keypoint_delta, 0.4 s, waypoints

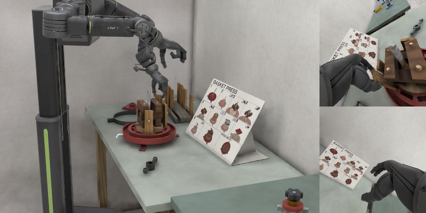R 55 397 1784, 22 96 17, 92 -26 29, 59, tips 12 4 105, 20 75 105, 6 75 106, -9 34 55, -18 33 50. L 2 648 2186, 0 100 0, -81 0 58, 21, tips 12 -16 105, 12 -62 105, 5 -38 53, -8 -35 47, -18 -35 43. Base. Camera 847, 0 31 95, 100 -1 0

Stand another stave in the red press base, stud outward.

R500500500496501498504499501t500500500i500500500m500500500r500500499l500500500 L498508500513501489489500507t501488497i502512497m500500500r500500500l500500500
